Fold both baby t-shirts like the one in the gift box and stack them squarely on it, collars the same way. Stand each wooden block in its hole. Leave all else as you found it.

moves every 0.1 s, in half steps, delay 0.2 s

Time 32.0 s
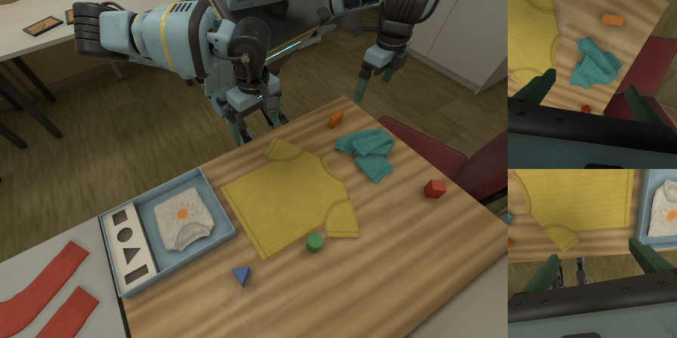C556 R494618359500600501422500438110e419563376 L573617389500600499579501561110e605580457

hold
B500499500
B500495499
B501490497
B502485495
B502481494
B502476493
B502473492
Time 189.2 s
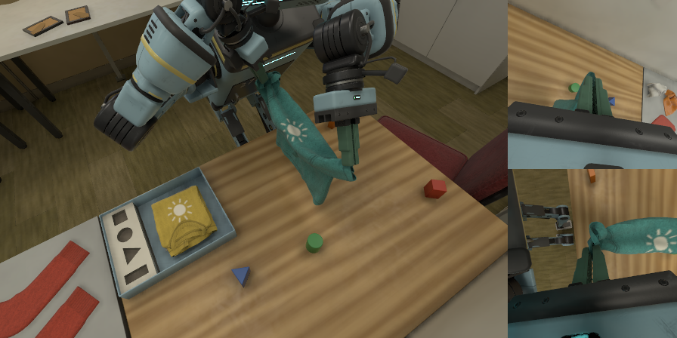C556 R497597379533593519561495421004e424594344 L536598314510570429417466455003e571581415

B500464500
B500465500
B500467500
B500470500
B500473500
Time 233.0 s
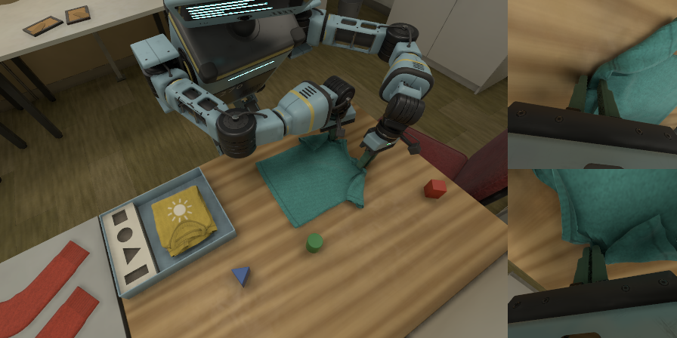C556 R559673396516598510404518479002e482616354 L577673365477596487417473452018e609620447

L518502508507508483500
L520500509507508490500
L525500508506506492500
L525500508503506493500
L524500510503504493500
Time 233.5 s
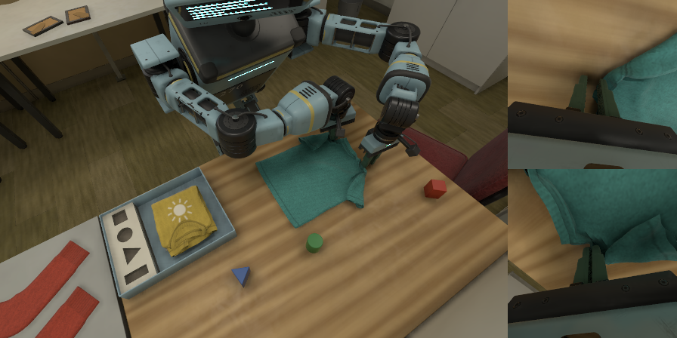C556 R559673396516598510404518479002e482616354 L582673366494600497410493457018e607617442

L522500509504504495500
L519500506503504497500
L516498503
L513486501497500501500e503488508
L509472499496500505504
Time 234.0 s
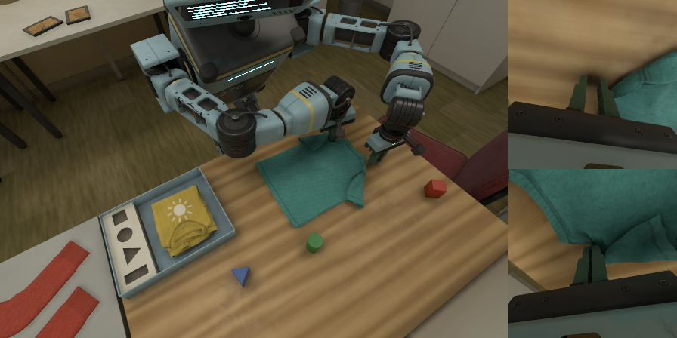C556 R559673396516598510404518479002e482616354 L588673369499600500408499461018e608616443

L505460498495500507500
L503460497497500507500
L503474499498500506500
hold
hold
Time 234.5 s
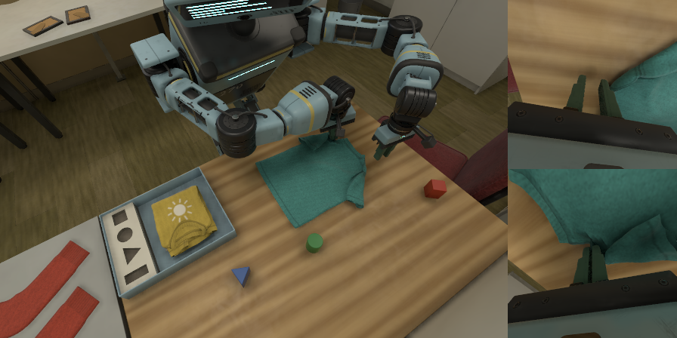C556 R559673396516598510404518479002e482616354 L591666369495600497408494461022e609613446

hold
hold
hold
R504500502502500496510 L493496495500498500497
R508502506503500493500 L486492492502496501492
R510502507503498493500 L477490488504494502500
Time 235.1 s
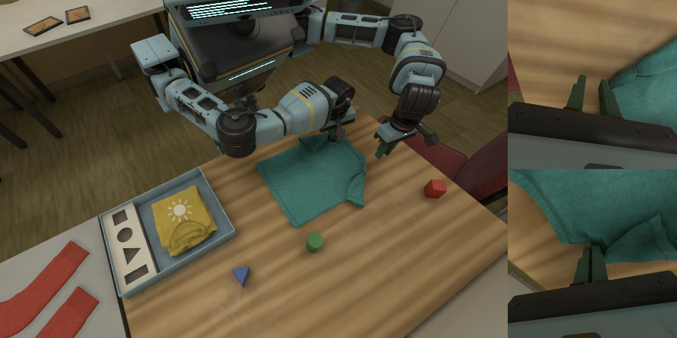C556 R559673396516598510404518479002e482616354 L591665368494600497408493461022e609613446

R510502507503496493504 L471492486504494502496
R507502505503496493500 L466494483504494502500
R506500502501496494500 L462496482504494502500
R503492499500496496500 L453498478504494500500e480488465
R501482498499494497500 L446500475505494498490
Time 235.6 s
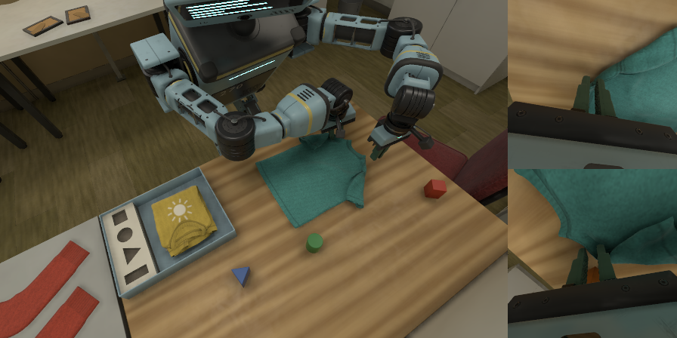C556 R561673398523596514406525477016e481618353 L583663365493600499411493456010e606612441

R498472495498492499500 L435502468508494497500
R499468493498490499500 L432504467508494497500
R499472491498490499500e495478496 L435506468508494497500
R498478490496490498497 L444506474506494496500
R491488485496490498497 L454506480503496497500
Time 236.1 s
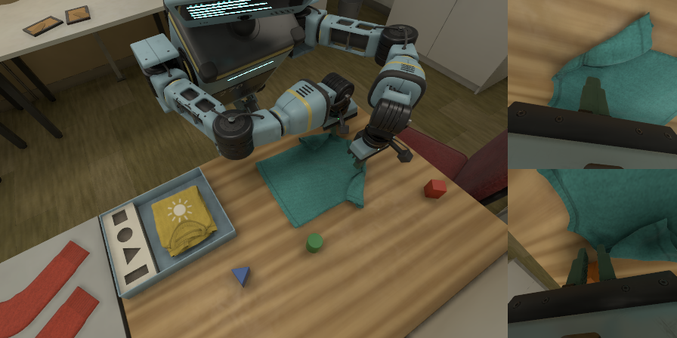C556 R562667397524596514409527470016e481616352 L567663357495600505413498451000e598610427

R484496480496490500497 L466508483502498501500e476498475
R476504475495488502500 L471510486502498501500
R470504468492486503500 L472510488500498500500
R464504463491486505500 L473512491500498500500
R462504462491486505490 L478512491
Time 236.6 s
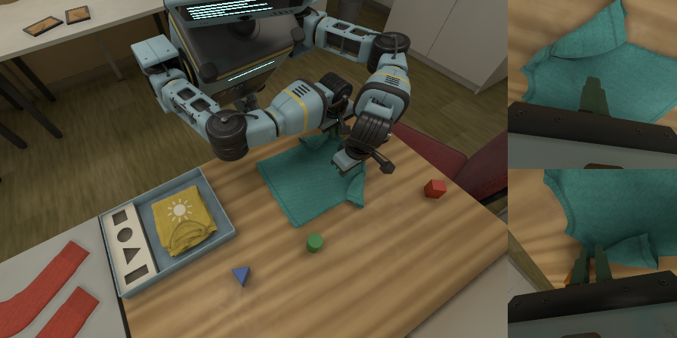C556 R557665391522597512412525459010e477613349 L556665352496600509415501448000e590611418

R461506464491488505500 L482514492502498501500
R465506465492488503500 L483512493
R471506470493488501500e478490486 L487512495500498500500
R479508478495490502500 L491512496
R487510486497492501500 L494512498
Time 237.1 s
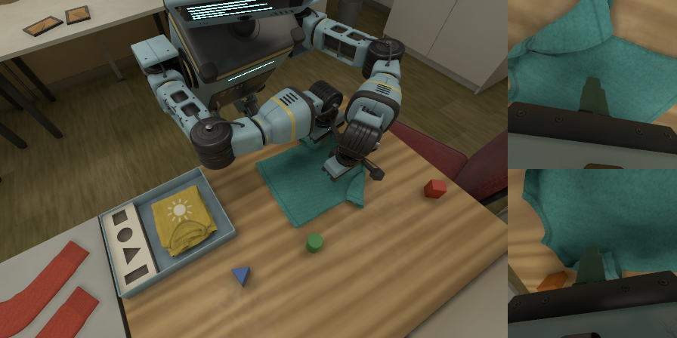C556 R548667381518598507417519447000e469613343 L550669350495599509416501446000e586613415

R491516490497492501500 L494514498
R495518491498492499500 L496512498
R494520493498494499500 L498512499
R495520496500496500500 L498510499
R499518497500496500500 L498508499
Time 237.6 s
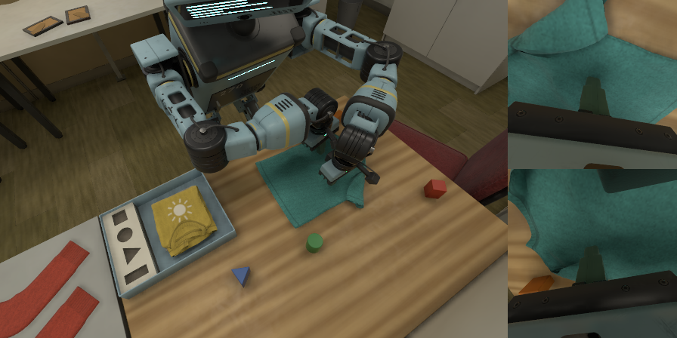C556 R545670378517598505422517440000e466613341 L549672349495599509416501446000e585614414

R499510497
hold
R500500500
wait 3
L499504502
L499506502
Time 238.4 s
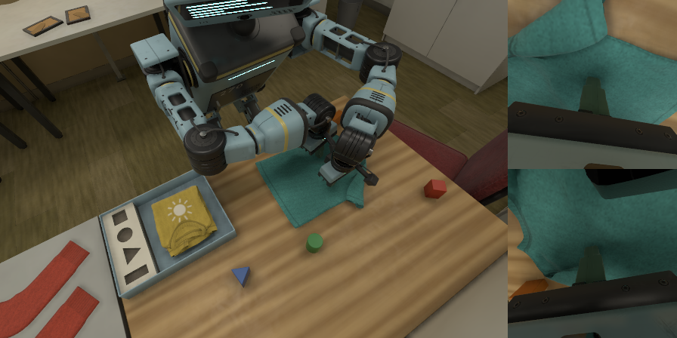C556 R544673377517598506423517438000e465615341 L549673349495599509416501446000e584615413

L500510500499500502500
L500510500
L500508500
L500500500
hold
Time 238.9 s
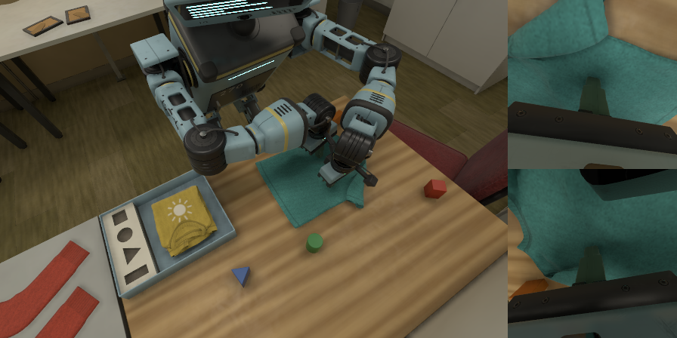C556 R544673377517598506423517438000e465615341 L548675349494599509416500446000e585616414

hold
hold
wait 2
R501502507502498501500
R503504514502496501500 L498502499
R503504519503494503500
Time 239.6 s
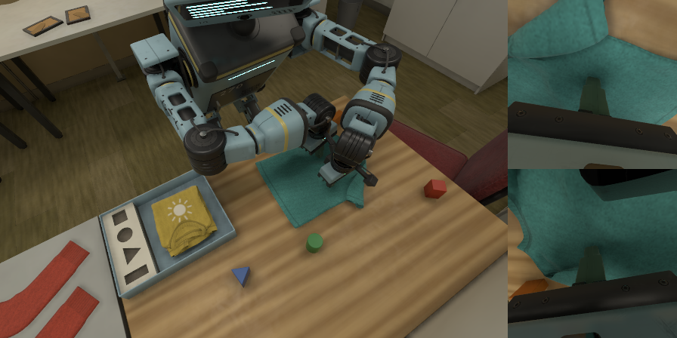C556 R544673377517598506423517438000e465615341 L548675349494599509416500446000e585616414

R502502520505494504500
R502502527506492502500
R501502529506490501500
R499500532509490499500
R500498537512488498500
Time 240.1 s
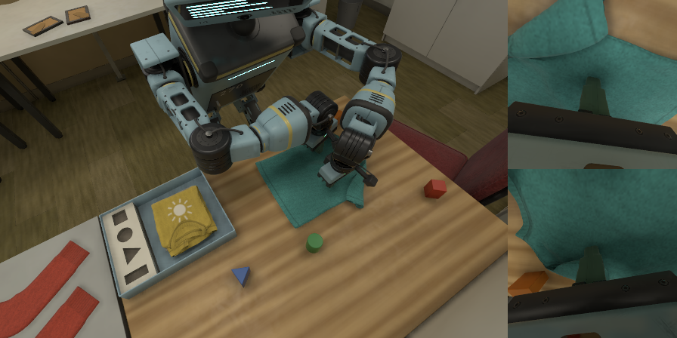C556 R545674384514598511427518434000e468617342 L548675349494599509416500446000e585616414

R499498539512486497500
R496498540515486495500
R496500540515488495500
R499500539515488495500
R500498541515488495500e503514503
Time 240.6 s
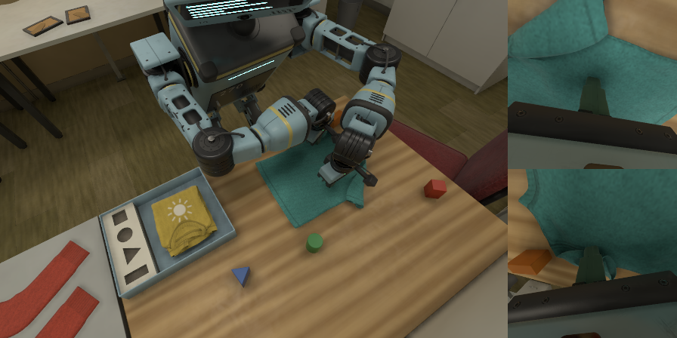C556 R544674394515596524436527428000e468621343 L548675349494599509416500446000e585616414

R496498544517490496500e503514503
R498500547517490496500
R498500547519490495500
R499500548522490494500
R498498545520492493500
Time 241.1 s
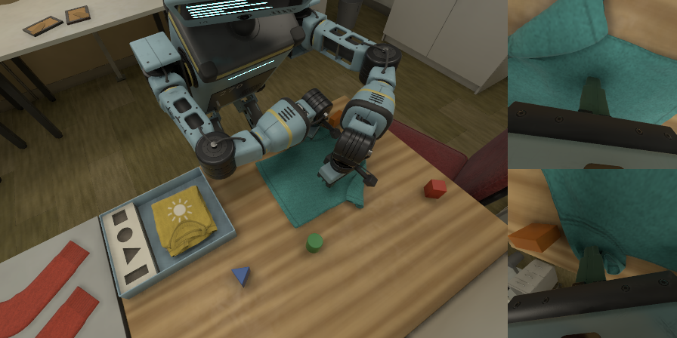C556 R543673406515591539445541427000e469626344 L548675349494599509416500446000e585616414

R497498542518492494500
R498498536515490495500
R500498526512490497500
R500496515508492497500
R498486506502492496500
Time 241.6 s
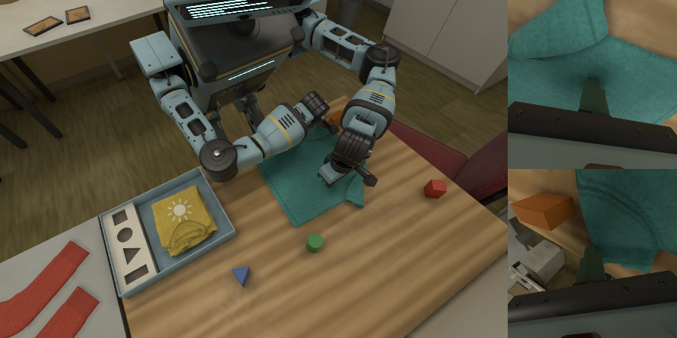C556 R543673417515582555453555431000e469634346 L548675349494599509416500446000e585616414

R494474499497492497500
R491466496493492495500
R490466493493494497500
R493478495494496498500
hold
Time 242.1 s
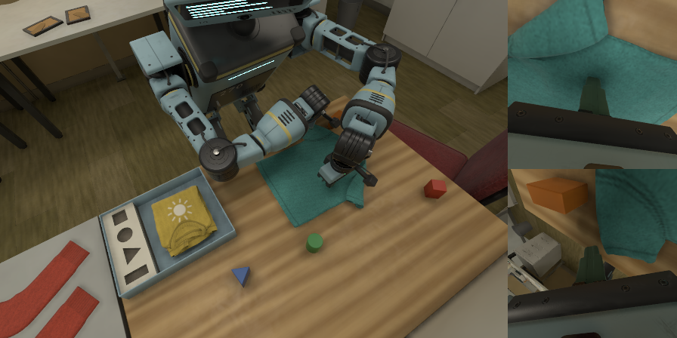C556 R541667418514582555461556427000e469633345 L548675349494599509416500446000e585616414

hold
hold
R492498479493498501500e496482494
R483496458484496502500e488466486
R477496442478494501500
R474496434473492502500
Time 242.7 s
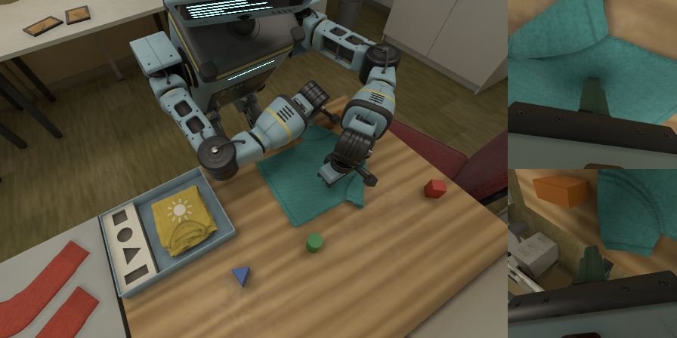C556 R540665416513584552462553424000e469629344 L548675349494599509416500446000e585616414

R472496427471492503500
R469498424471492503500
R471498425473490502500
R471498425476490501500
R474502424478490501500
